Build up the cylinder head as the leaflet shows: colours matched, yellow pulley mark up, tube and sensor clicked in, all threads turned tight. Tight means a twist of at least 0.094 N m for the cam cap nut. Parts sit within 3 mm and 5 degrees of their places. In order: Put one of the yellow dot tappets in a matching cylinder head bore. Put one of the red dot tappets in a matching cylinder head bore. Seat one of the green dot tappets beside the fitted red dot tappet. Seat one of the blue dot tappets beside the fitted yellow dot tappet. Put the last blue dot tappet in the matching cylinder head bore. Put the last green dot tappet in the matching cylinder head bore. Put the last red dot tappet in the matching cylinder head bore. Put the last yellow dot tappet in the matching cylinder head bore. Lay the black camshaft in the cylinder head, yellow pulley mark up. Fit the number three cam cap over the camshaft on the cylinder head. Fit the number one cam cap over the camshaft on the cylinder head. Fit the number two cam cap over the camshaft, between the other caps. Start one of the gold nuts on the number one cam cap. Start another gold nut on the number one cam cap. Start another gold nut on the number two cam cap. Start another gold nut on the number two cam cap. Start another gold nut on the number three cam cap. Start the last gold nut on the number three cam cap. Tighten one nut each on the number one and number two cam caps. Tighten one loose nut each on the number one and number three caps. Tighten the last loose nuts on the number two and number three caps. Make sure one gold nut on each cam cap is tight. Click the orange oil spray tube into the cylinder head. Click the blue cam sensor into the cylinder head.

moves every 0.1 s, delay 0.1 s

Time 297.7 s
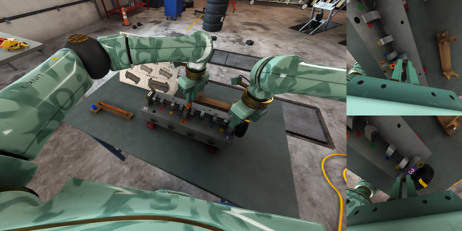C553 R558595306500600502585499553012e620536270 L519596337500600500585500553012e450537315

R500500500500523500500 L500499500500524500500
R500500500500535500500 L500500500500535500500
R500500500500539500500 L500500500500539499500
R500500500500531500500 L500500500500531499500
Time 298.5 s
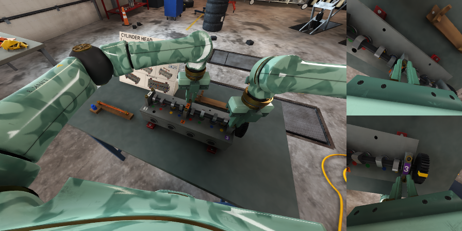C553 R558595306500600502600500501014e620532269 L519596336500600499600500500014e450542315

R500499499500501500512 L500500499500501500512
hold
hold
hold
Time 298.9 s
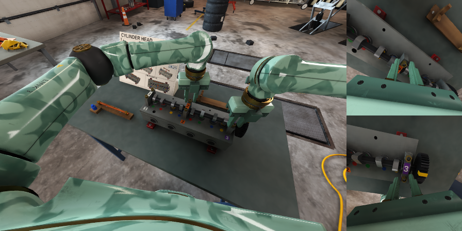C553 R558595306500600502600500500026e620532269 L519596336500600499600500499026e450542315

R500496499 L499495500
R501488499 L498489500
R508480493500493500500 L489484501500494500500
R519477484500482500500 L476483502500484500500
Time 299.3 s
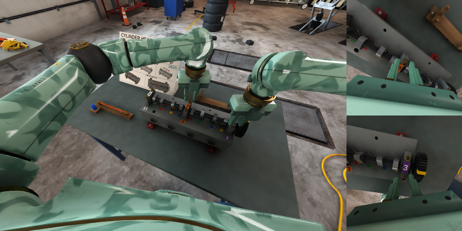C553 R558592306500600502600500501026e620531269 L518594336500600499600500500026e449541315

R530481474500472500500 L463486504500476500500
R538487468500466500500 L455493505500471500500
R543492465500463500500 L450498507500468500500
R543494464499462499500 L449499507499468500500
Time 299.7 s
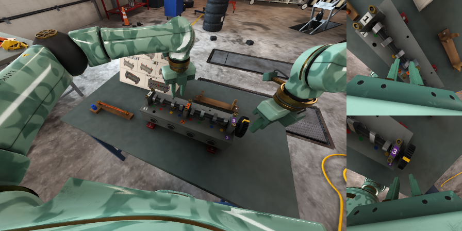C553 R572585295500600502591499541026e629530255 L503589339501600500594499535026e436535316

R541495465499463499524 L448500507499468501497
R539495467500465499500 L447500507499467501500
R533496473500471499500 L451501506500469501500
R522497481499480499500 L457501505500472500500
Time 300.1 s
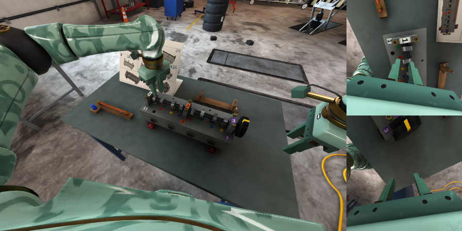C553 R588583281500600503560498580050e637535230 L481589342500600499567500574023e417532312

R512499490499489500500 L468504504500479500500
R505500496 L482508503499489500500
L493508501
R501500500500500499500 L498504500500500501500
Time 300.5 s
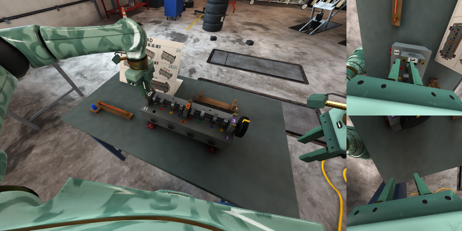C553 R593583277500600502548498588050e638537221 L470592343501600499547500588023e407532308

hold
hold
hold
hold
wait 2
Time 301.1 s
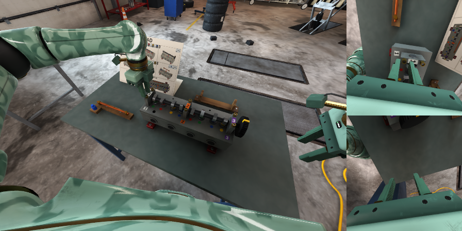C553 R593583277501600502548498588050e638537221 L470592343500600499547501588023e407532308

L500504499
L500507499
L500509499
L500508499
hold
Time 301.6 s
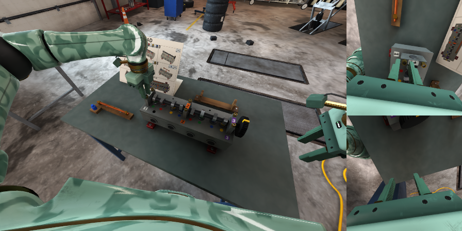C553 R593583277501600502548498588050e638536221 L470595343500600499547501588023e407534308

hold
hold
L500500500500500500477
hold
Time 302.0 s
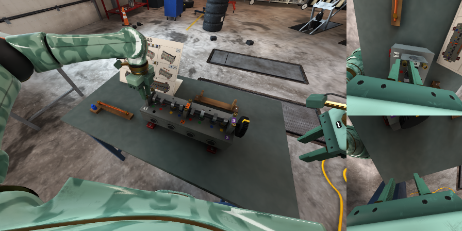C553 R593583277501600502548498588050e638537221 L470596343500600499547501588023e407534308

hold
hold
L500500499500508500500
L500500499500523500500
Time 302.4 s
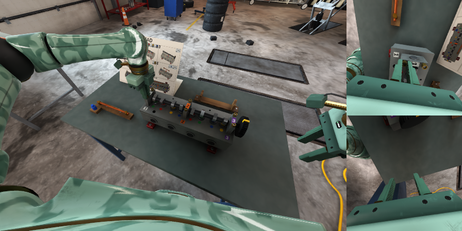C553 R593583277501600502548498588050e638537221 L470596343500600499548501588012e407535308

L500500499500535500500
L500500499500539500500
L500500500500532500500
L499500500500517500500
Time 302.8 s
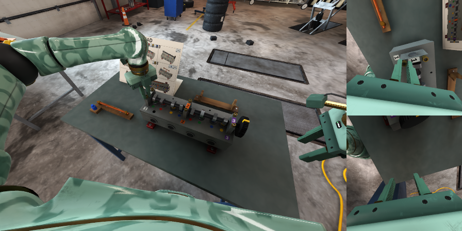C553 R593583277501600502548498588050e638536221 L470596343500600499578501562014e406537308

hold
hold
L500500499500500500512
hold
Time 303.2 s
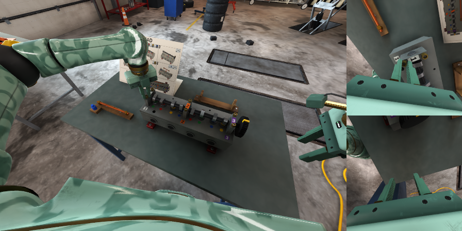C553 R593583277501600502548498588050e638537221 L470596343500600499587500550014e406539308

hold
L500499500
L500498500
L499491500
L495484501500499500500
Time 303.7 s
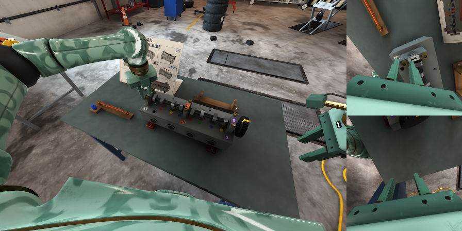C553 R593583277501600502548498588050e638536221 L470596343500600499587500550026e406538308

L480484504500494500500
L463490507500489500500
L452504508500486500500
L451518508500485500504
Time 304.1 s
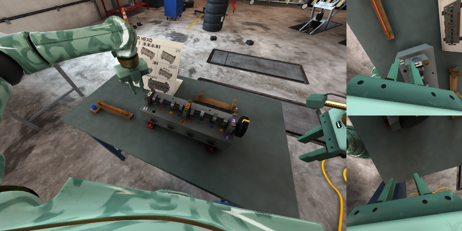C553 R593583277501600502548498588050e638537221 L459591346500600499581500559026e401535305

L452526509500485500500
L453528509500486500500
L453528508500487501500
L453529508500486501500
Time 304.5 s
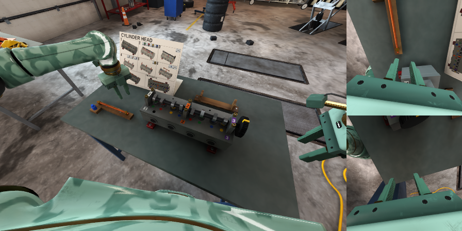C553 R593583277501600502548498588050e638537221 L439602349501600499567500574030e390541298

L454529509501486500500
L453529509501486500500
L456526508500487501500e493506492
L460523507500488501500
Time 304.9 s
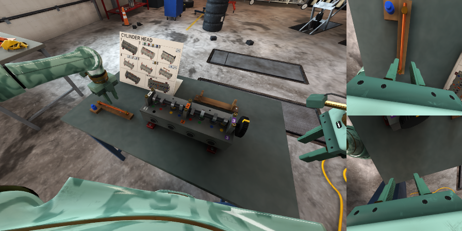C553 R593583277501600502548498588050e638537221 L423612353501600499553500585030e384546292

L472517505501492500500
L482511503501495500500
L491504501
hold
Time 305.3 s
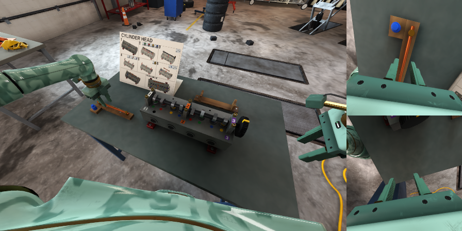C553 R593583278501600502548498588050e638537221 L409621355500600499541500591030e383548290

hold
hold
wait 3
L500504500500499500500
L500509501
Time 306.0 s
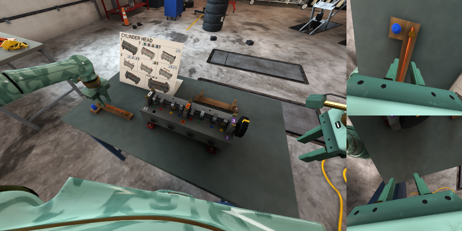C553 R593583278501600502548498588050e638537221 L409621355500600500541500591030e383548290

L500515501
L500518500
L501516500
L501511500
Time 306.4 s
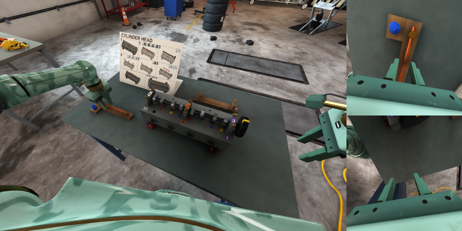C553 R593583278501600502548498588050e638537221 L409627355500600499540501592030e384551291

hold
hold
hold
L500500500500500500470
L500500500
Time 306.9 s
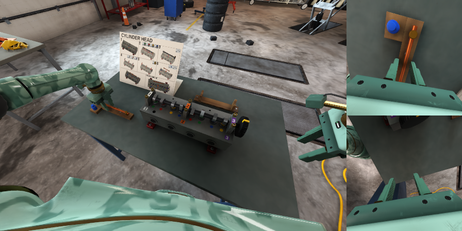C553 R593583278501600502548498588050e638537221 L409629356500600500540500592030e385552291

hold
hold
L500498499
L500495500
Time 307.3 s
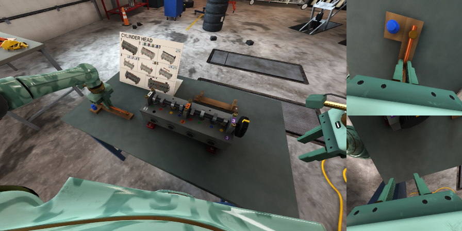C553 R593583278501600502548498588050e638537221 L409629356500600499540500592009e385552291

L500492500
L500492500
L500489499
L502485499
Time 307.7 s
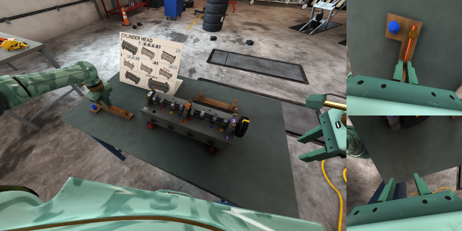C553 R593583278501600502548498588050e638537221 L409627356500600500540500592009e384551291

L509476496
L519467492
L527460489
L531458487
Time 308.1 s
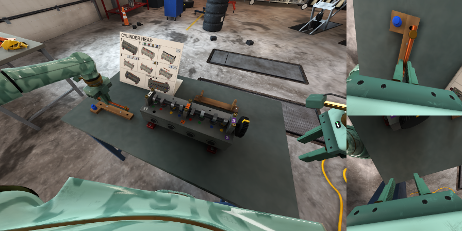C553 R593583278501600502548498588050e638537221 L415616354500600500540500592009e383547290

L535460486
L539464486e507482509
L544469486e511482512
L546473487
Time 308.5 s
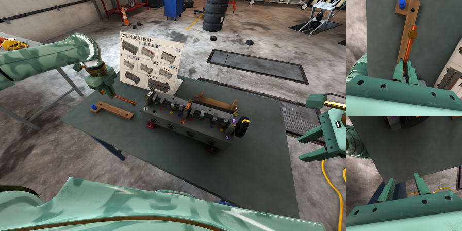C553 R593583277501600502548498588050e638536221 L429600348500600500540500592009e383540291

L549474488
L549476489
L551479491
L552483493
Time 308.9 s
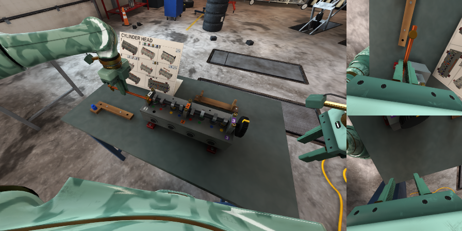C553 R593583278501600502548498588050e638537221 L450590343499600500540501592009e391534298

L553488495
L553494497
L554498499
L555499500
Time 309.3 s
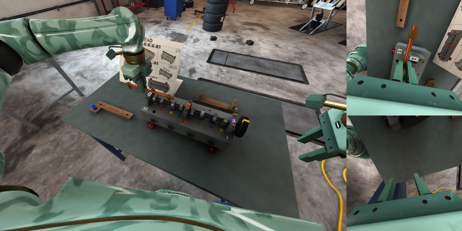C553 R593583278501600502548498588050e638537221 L472586342499600499540501592009e405530307

L556499501
L555500503
L554500505
L554500508
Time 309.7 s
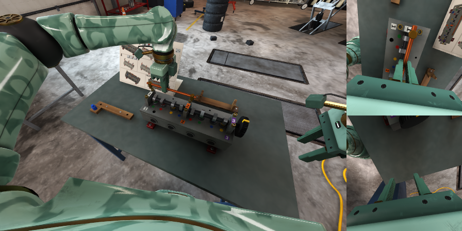C553 R593583278501600502548498588050e638537221 L495586342499600499540502592009e426529314

L550505509
L545515509
L532527507
L516538504
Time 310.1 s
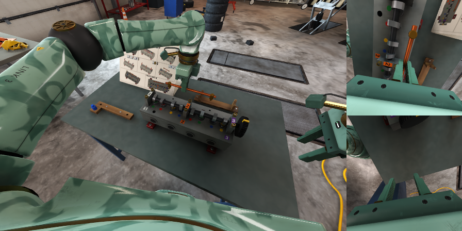C553 R593583278501600502548498588050e638537221 L515590346499600498540502592009e447531315

L503537501
L498528500
L497515500
L499506500
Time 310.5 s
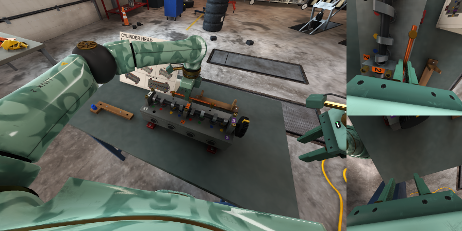C553 R593583277501600502548498588050e638537221 L517603346500600499540501592009e452540315

hold
hold
L499499500
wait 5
L500503499500500499500
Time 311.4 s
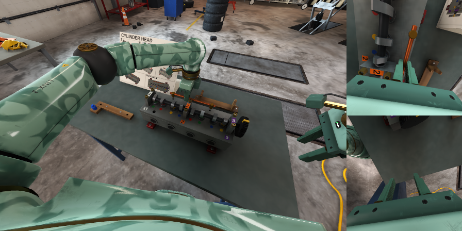C553 R593583278501600502548498588050e638537221 L517604346500600499540501592009e452541315

L500508499e499502500
L500510499
L500509499
hold
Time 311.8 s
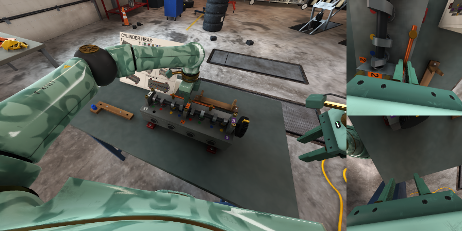C553 R593583278501600502548498588050e638537221 L517607346501600499540501592009e452542315

L500502500
hold
hold
L500503500
L500506500
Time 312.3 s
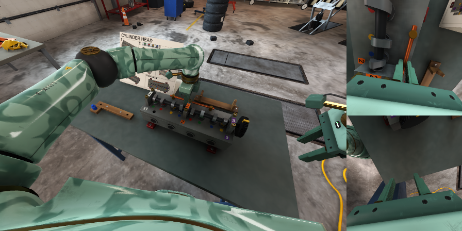C553 R593583278501600502548498588050e638537221 L517608346501600499540500592009e452543315

L500508500
L500511500
hold
L500510500
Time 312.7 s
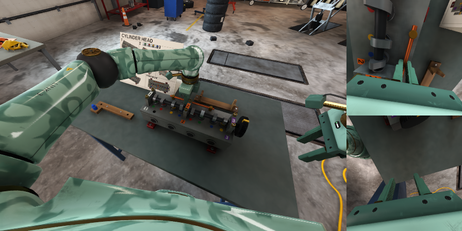C553 R593583278501600502548498588050e638537222 L517609347501600500540500592009e452544315

hold
L500510500
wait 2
L500507500
L500503500
L500500500
L500498500
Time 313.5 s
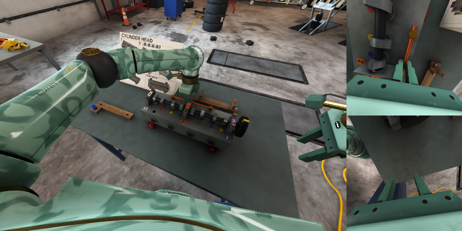C553 R593583278501600502548498588050e638537221 L517609346501600499540500592009e452544315

L500497500
hold
hold
L500497500500500500513
hold
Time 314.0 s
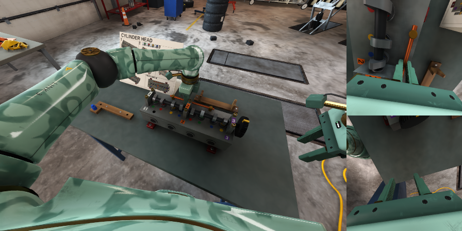C553 R593583278501600502548498588050e638537221 L517609346501600499540501592009e452544315

hold
hold
L500497500
L500489500
L499475500
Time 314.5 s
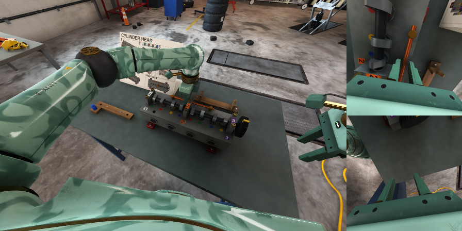C553 R593583278501600502548498588050e638537221 L517608346500600499540501592022e452543315

L498461499
L488459500
L471468501
L456482503
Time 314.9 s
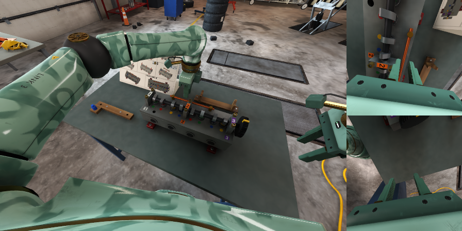C553 R593583278501600502548498588050e638537221 L515594346501600499540500591022e449535315

L448493503
L445499503
L445501503e451499493
L445501503500500501513e453498490
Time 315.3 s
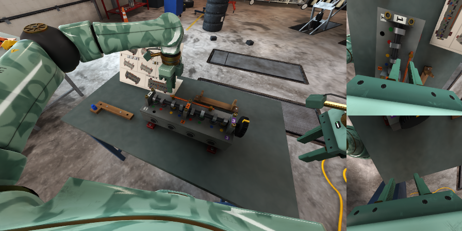C553 R593583278501600502548498588050e638537221 L496589347501600500540500592022e430532315

L446501503
L445502503
L446505502
L447509502
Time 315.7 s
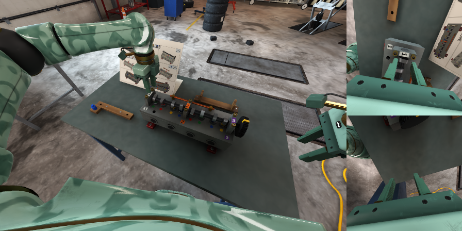C553 R593583277500600502548498588050e638537221 L473590349500600500540500591035e411533310

L448514502
L448517503
L449518503
L449518503
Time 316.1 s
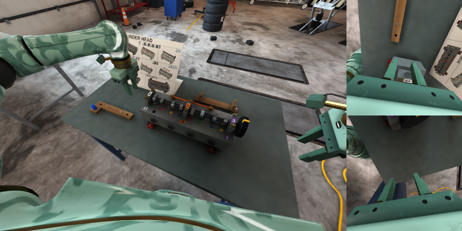C553 R593583277501600502548498588050e638537221 L451595350501600500540500591035e396537302

L449519502
L450519502
L450519503
L449518503
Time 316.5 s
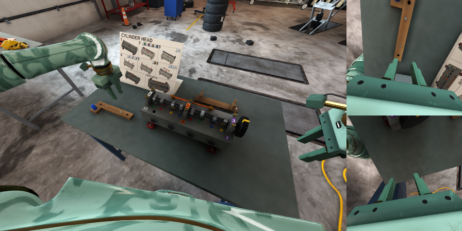C553 R593583277501600502548498588050e638537221 L432602351501600500540500591035e386542294

L449518503
L450518502
L449519502
L451518502e493503491
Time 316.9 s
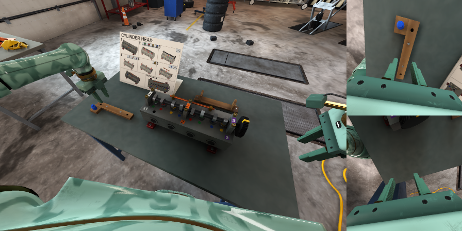C553 R593583277501600502548498588050e638537221 L412610353501600500540500591035e380545287

L456516502
L464513502
L477510501
L488506501
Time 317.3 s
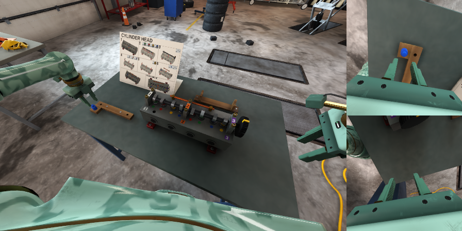C553 R593583278501600502548498588050e638537221 L390618354501600500540500592035e378547284

hold
hold
hold
hold
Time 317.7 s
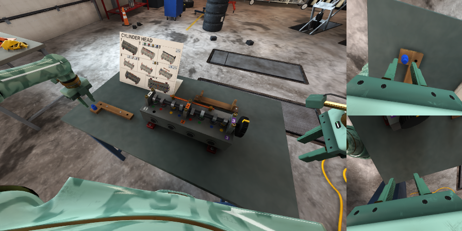C553 R593583278501600502548498588050e638537221 L387620354500600500540500592035e378548284

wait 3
L501505499
L501511500
L501517500499500500500
L501520500
